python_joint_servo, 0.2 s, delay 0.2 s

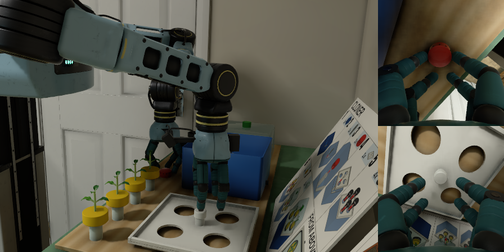R joints 90 47 -106 95 -91 74 124, 497 -221 941, 0 0 -100, -25 97 0, 43, tips 19 -30 131, 19 29 131, -19 29 131, -19 -29 131. L joints 88 28 -115 117 -105 68 -66, 341 60 889, 0 0 -100, -93 -36 0, 33, tips 19 23 131, 19 -27 131, -19 -12 131, -19 17 131. Torso joints 763. Base. Camera 554 -832 1219, -16 96 -22, 99 17 3
right.servo_j([1.578, 0.822, -1.850, 1.657, -1.592, 1.296, 2.158])
right.gripper.move(0.043)
right.move_thumb(0.019, -0.030, 0.131)
right.move_index(0.019, 0.029, 0.131)
right.move_middle(-0.019, 0.029, 0.131)
right.move_ring(-0.019, -0.029, 0.131)
left.servo_j([1.528, 0.490, -2.002, 2.048, -1.825, 1.188, -1.159])
left.gripper.move(0.033)
left.move_thumb(0.019, 0.023, 0.131)
left.move_index(0.019, -0.027, 0.131)
left.move_middle(-0.019, -0.012, 0.131)
left.move_ring(-0.019, 0.017, 0.131)
torso.move(0.763)
base.move(0.000, 0.000, 0.000)

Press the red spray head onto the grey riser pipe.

right.move_index(0.019, 0.030, 0.132)
right.move_middle(-0.019, 0.030, 0.132)
right.move_ring(-0.019, -0.030, 0.132)
left.gripper.move(0.012)
left.move_thumb(0.019, -0.007, 0.118)
left.move_index(0.019, 0.016, 0.110)
left.move_middle(-0.019, 0.025, 0.104)
left.move_ring(-0.019, -0.023, 0.106)
